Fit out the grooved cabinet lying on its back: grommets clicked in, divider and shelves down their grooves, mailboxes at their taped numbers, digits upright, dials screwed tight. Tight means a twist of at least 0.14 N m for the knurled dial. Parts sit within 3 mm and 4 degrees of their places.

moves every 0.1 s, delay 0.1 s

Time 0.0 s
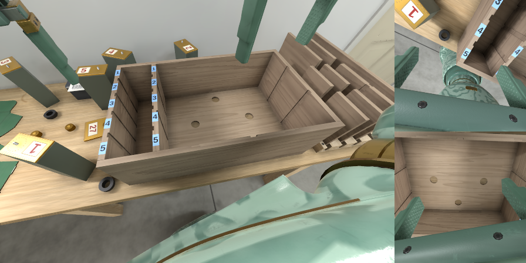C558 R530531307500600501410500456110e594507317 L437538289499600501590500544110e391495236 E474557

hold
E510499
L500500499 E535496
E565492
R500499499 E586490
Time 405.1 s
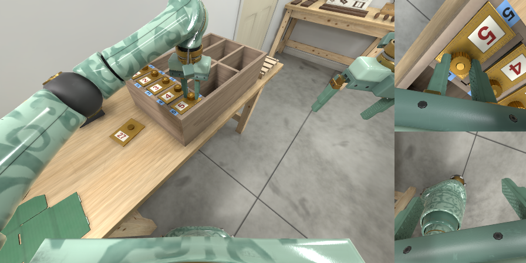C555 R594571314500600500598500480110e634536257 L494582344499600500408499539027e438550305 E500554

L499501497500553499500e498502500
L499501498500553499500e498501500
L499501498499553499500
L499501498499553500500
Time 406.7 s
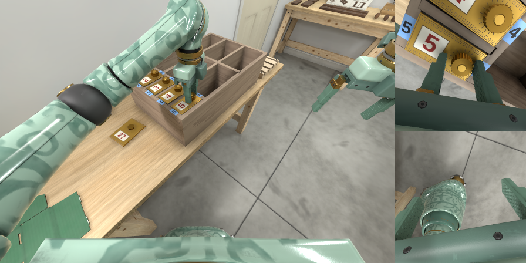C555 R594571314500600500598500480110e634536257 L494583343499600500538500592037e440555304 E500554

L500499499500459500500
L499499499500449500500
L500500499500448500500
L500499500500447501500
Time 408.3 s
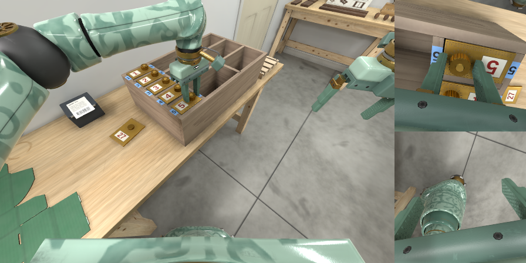C555 R594571314500600500598500480110e634536257 L494583344500600500439500421037e433530306 E500554

L500499500499448500500
L500499499500447500500
L500499499500447501500
L500499499500448500500
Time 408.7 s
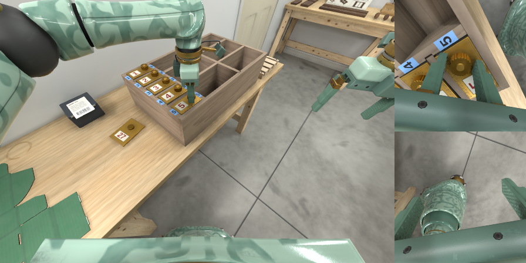C555 R594571314500600500598500480110e634536257 L494583344500600500513500401037e433524305 E500554

L500499500500447500500
L500500499499447500500
L500500500499448500500
L500499500500447500500
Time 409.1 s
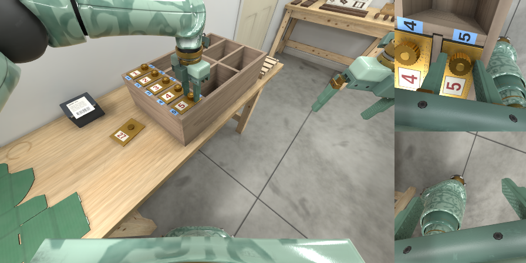C555 R594571314500600500598500480110e634536257 L494583343500600500585500447037e436516303 E500554

L500499499500447500500
L500499499500448500500
L500499500500448500500e502494498
L500499500500447500500e501499500
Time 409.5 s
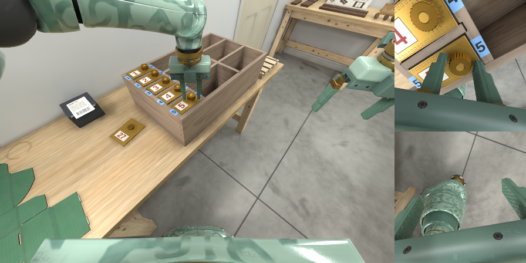C555 R594571314500600500598500480110e634536257 L494583344500600500599500513037e438511302 E500554

L499500500499447500500e501501501
L499499499499447500500
L500500499500448500500
L501499499500448501500
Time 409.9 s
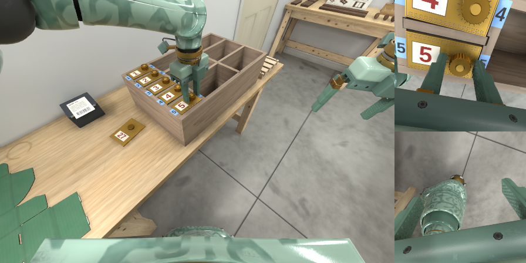C555 R594571314500600500598500480110e634536257 L494583344500600500552500585037e440508301 E500554

L500499499500452501500
L500499500500469500500
hold
hold
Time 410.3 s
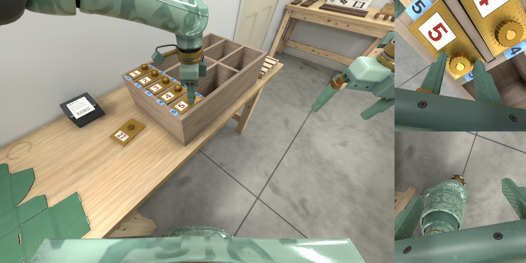C555 R594571314500600500598500480110e634536257 L494583344500600500498500600037e443505299 E500554

hold
L500500499500500500463
hold
hold
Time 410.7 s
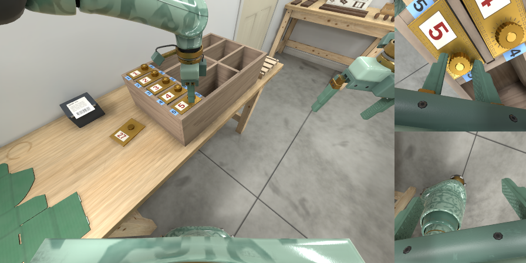C555 R594571314500600500598500480110e634536257 L494583344500600500498500600027e443505299 E500554

hold
L499500499500504500500
L499500499500523500500
L499500499500542500500
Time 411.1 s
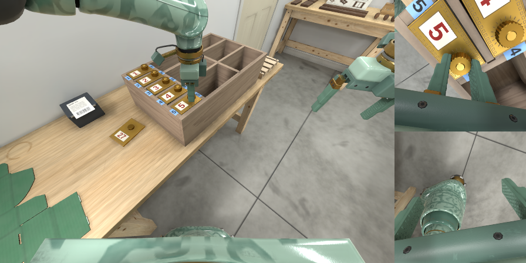C555 R594571314500600500598500480110e634536257 L494583344500600500512500599027e442506300 E500554

L499500499500552500500
L500500499500553499500
L500500500500553500500
L500500500500553500500e495513504
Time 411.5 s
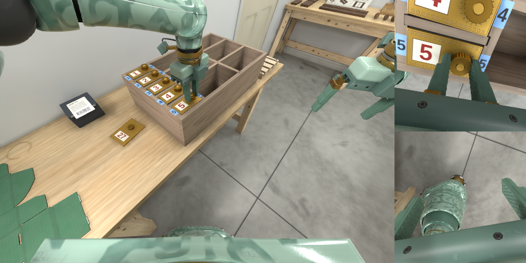C555 R594571314500600500598500480110e634536257 L494583344500600500572500570027e438511302 E500554

L500500499500554499500
L500500499500554499500
L500500499500553500500
L500500499500554499500
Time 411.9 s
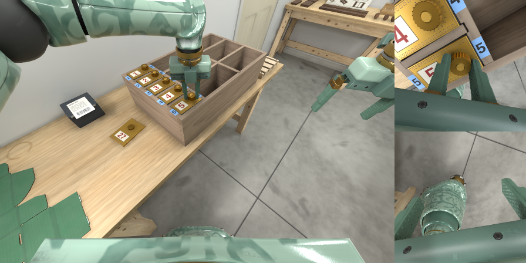C555 R594571314500600500598500480110e634536257 L494583344499600500600501497027e435518304 E500554

L500500499500553499500
L500500499500553499500
L500500499500553499500
L500500499500554499500
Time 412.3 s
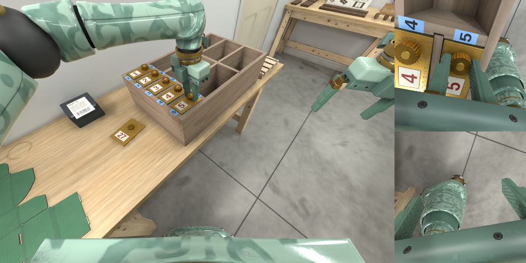C555 R594571314500600500598500480110e634536257 L494583344500600500568500426027e433525305 E500554

L500500499500554499500
L500500498500554500500
L500500498500553500500
L500500498500553500500
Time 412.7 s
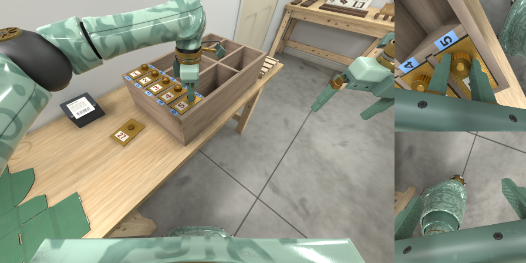C555 R594571314500600500598500480110e634536257 L494583344500600500494500400027e433532306 E500554

L500500498500553499500
L500500498500554499500
L500500498500555500500
L500500498500554500500
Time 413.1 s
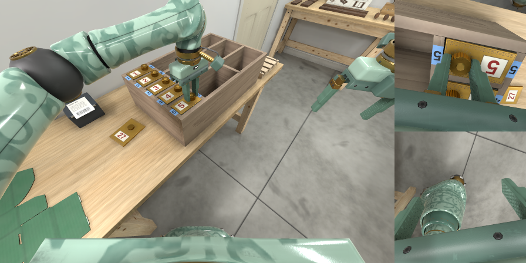C555 R594571314500600500598500480110e634536257 L494583344500600500424500435027e433539306 E500554

L500500498500553499500
L500500498500554499500
L500500498500554499500
L500500497500554499500
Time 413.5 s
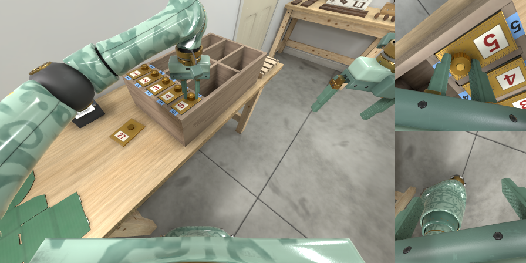C555 R594571314500600500598500480110e634536257 L494583344499600500402499519027e436547306 E500554

L500500497500554499500
L500500497500554499500e502508499
L500500497500554499500e500503500
L500500498500554499500e499501500
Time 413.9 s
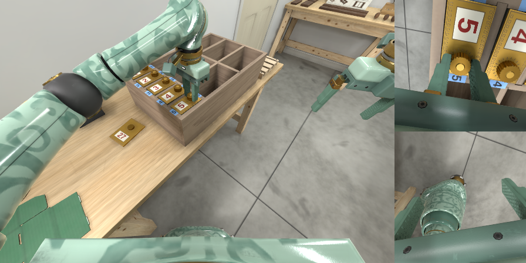C555 R594571314500600500598500480110e634536257 L494583344499600501445499584027e437550305 E500554

L500500498499554499500
L499500498499554499500
L499500497500554499500
L500500497500550500500
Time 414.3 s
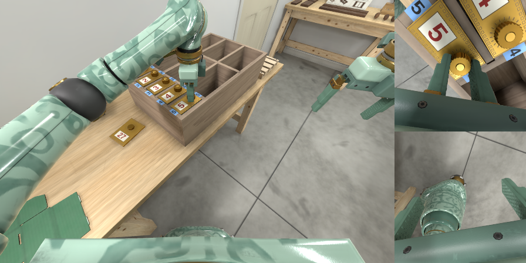C555 R594571314500600500598500480110e634536257 L494583344500600500512500599027e438553305 E500554

L500500497499531500500
L500500498499512500500
hold
hold
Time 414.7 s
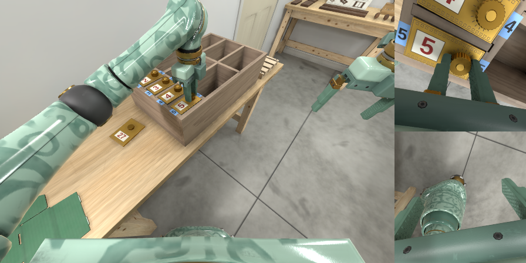C555 R594571314500600500598500480110e634536257 L494583344500600500549500587027e440556304 E500554

L500500498500499500510
hold
hold
hold
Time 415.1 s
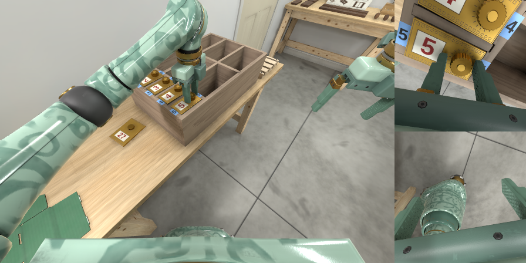C555 R594571314500600500598500480110e634536257 L494583344500600500548500588037e441556304 E500554

L500500499499496500500
L500499499499478500500
L500499499500458501500e494490502
L500499500500448501500
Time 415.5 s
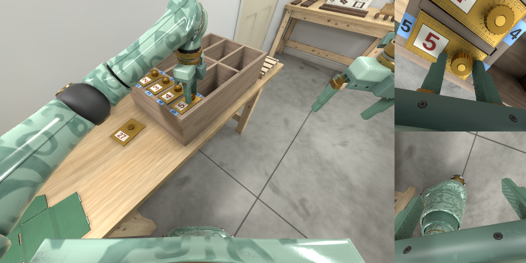C555 R594571314500600500598500480110e634536257 L494583344500600500527500596037e440555304 E500554

L500499500500446501500
L499499500500446500500
L499499499500446500500
L500499499500446500500
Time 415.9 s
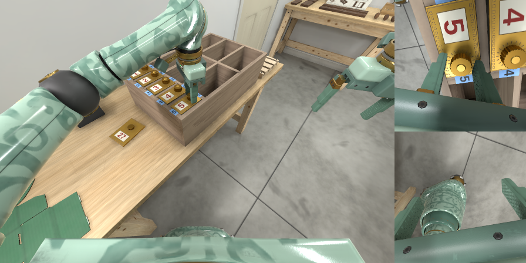C555 R594571314500600500598500480110e634536257 L494583344500600500450500586037e437549306 E500554

L500499500500446500500
L500499500500446500500
L500499499499446500500
L500499499499447501500
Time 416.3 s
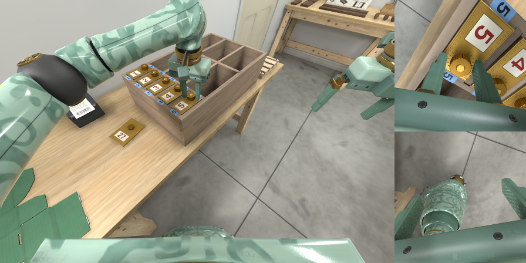C555 R594571314500600500598500480110e634536257 L494583344500600500403500523037e434542306 E500554

L500499500499446501500
L500499500500446500500
L500499499500446500500
L500499499500446500500
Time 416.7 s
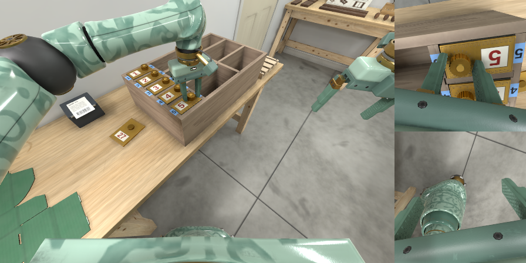C555 R594571314500600500598500480110e634536257 L494583344500600500416500446037e433535306 E500554

L500499500500445501500
L500500500499446501500
L500500499499446500500
L500499499500447500500
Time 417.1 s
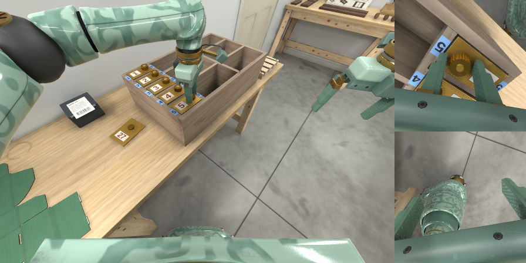C555 R594571314500600500598500480110e634536257 L494583344500600500481499402037e433528305 E500554

L500498499500446500500
L500499499500446500500
L500500500500446500500
L500499500500446501500
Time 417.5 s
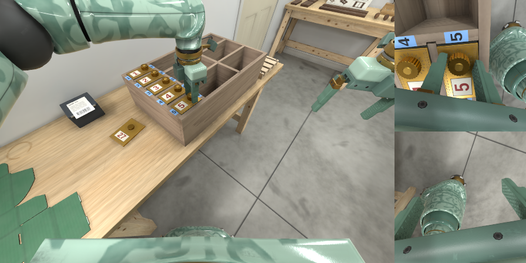C555 R594571314500600500598500480110e634536257 L494583344500600500558500418037e434521304 E500554

L500499499499446500500
L500499499500446500500
L500499500500446500500
L500499500500446500500e506489497
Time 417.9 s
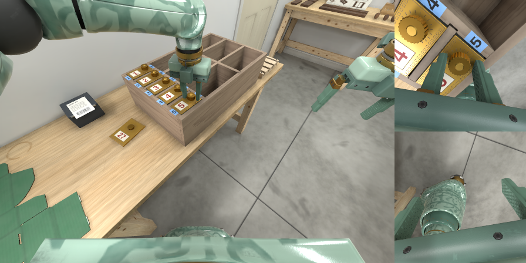C555 R594571314500600500598500480110e634536257 L494583344500600500599500485037e436515303 E500554

L500499499500445500500e502495498
L500499499500446500500e501497500
L499500499500446500500e501499500
L500500500500446500500
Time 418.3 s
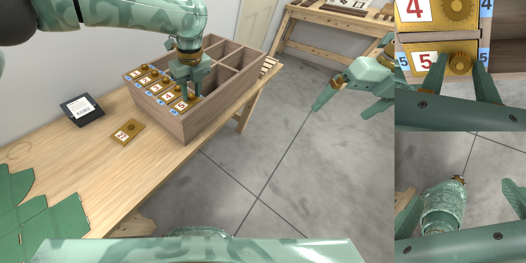C555 R594571314500600500598500480110e634536257 L494583344499600500573500569037e438511302 E500554

L500500500500446500500
L500499500500446500500
L500499499500449500500
L500499499500468500500
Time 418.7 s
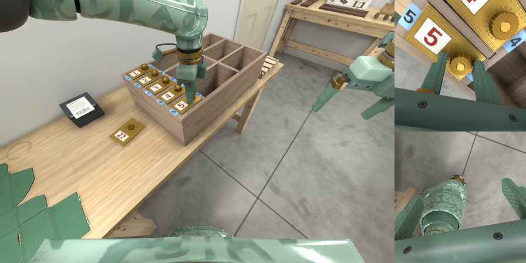C555 R594571314500600500598500480110e634536257 L494583344499600500511500599037e441507300 E500554

hold
hold
hold
L500499500500500500493
hold
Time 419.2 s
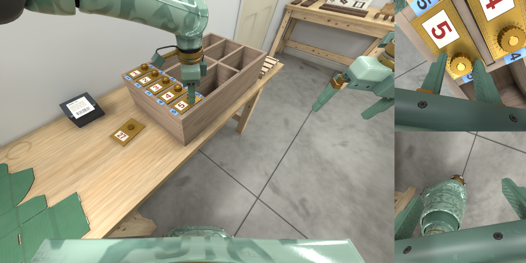C555 R594571314500600500598500480110e634536257 L494583343499600500492500600037e443505299 E500554

L500500499500500500493
hold
L500500499500501500493
hold
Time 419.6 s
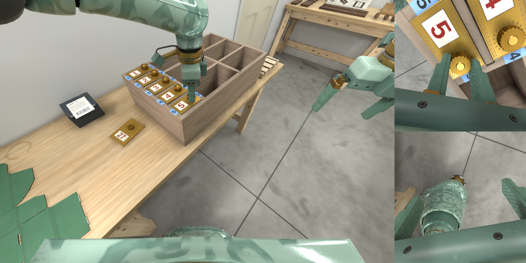C555 R594571314500600500598500480110e634536257 L494583344499600500492500600027e443505299 E500554

L499500499500512500500
L499500499500533500504
L500500499500548499500
L500500499500553499500e490514506
